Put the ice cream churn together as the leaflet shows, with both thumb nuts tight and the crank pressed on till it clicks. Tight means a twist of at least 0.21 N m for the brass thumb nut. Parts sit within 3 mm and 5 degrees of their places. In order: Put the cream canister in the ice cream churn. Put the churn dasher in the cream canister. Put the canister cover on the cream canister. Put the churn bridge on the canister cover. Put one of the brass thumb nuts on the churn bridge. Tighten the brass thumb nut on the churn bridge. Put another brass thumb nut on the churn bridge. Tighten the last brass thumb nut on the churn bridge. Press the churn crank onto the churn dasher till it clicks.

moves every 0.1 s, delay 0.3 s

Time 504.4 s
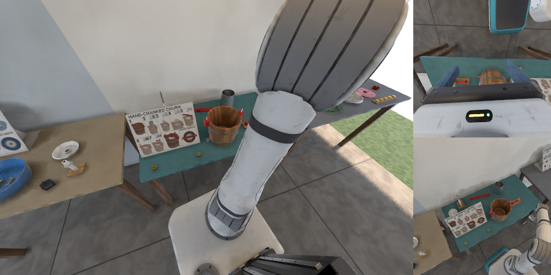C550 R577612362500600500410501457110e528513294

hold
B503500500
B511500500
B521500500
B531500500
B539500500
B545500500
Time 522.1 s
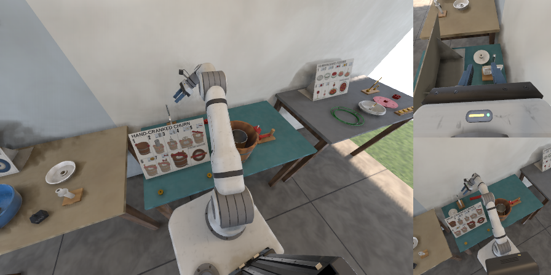C550 R445633444425561474468501595040e504571371

R494506504500501502500
hold
hold
hold
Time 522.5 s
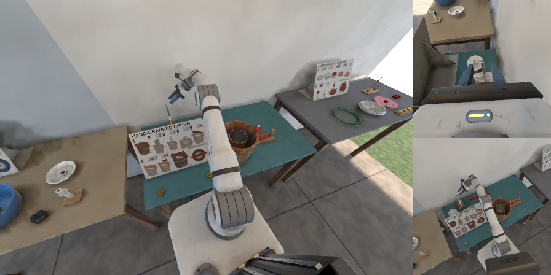C550 R438638449422557475469500595040e501582375

R496503499
R491508497
R485518494
R482526493
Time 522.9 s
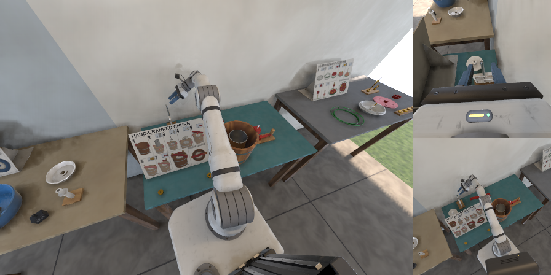C550 R437639449422557475470500595040e501582375

R484528494
R488526496
R494520497
R498512499
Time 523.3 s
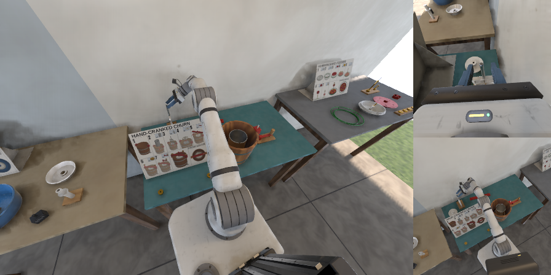C550 R431648446422557475469500595040e497586375

R500505499
hold
R500500500
R500499500501500499460
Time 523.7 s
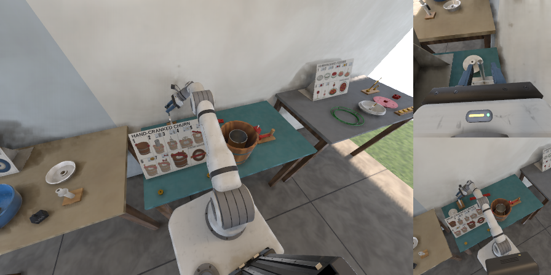C550 R429654446422557475469500595040e496589376

R500500500
R500499500500500500500
hold
R500500500
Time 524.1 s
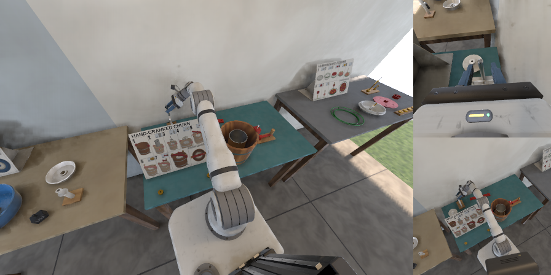C550 R429655446422558475469500595035e496588376

hold
hold
hold
hold
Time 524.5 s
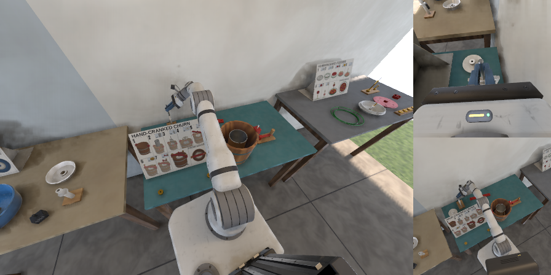C550 R429654446422558475470500595009e496589376

hold
R500493500
R500484500
R501470500500502500500
R505460500500503500500
R518456499500507500500
R532458499501510500500
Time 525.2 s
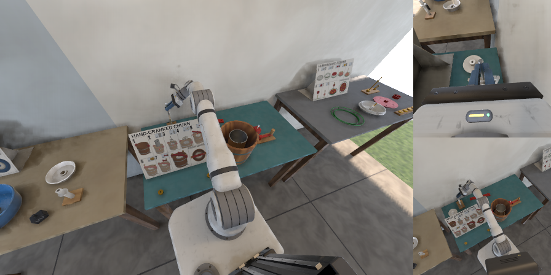C550 R429650446422558475470500595009e496584374

R547461498501513500500
R556466498500516500500
R561472498499518500500
R562475498500519500500
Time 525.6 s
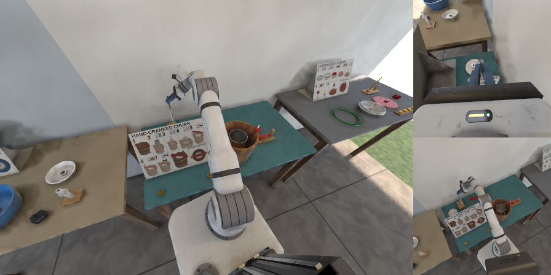C550 R438633446420558485482499598009e504563367

R563477496500520500500
R563477494500521500500
R562477490500521500500
R561477485500522500500
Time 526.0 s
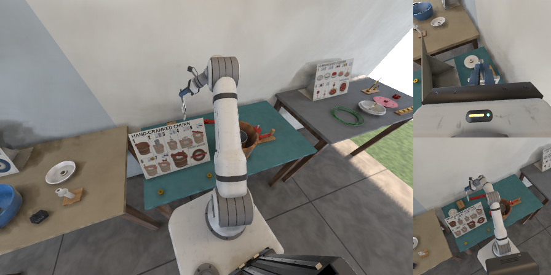C550 R465621445418557508510499600009e518544355

R560477480499522500500
R558477475499522499500
R555477470500522499500
R552477465500522500500
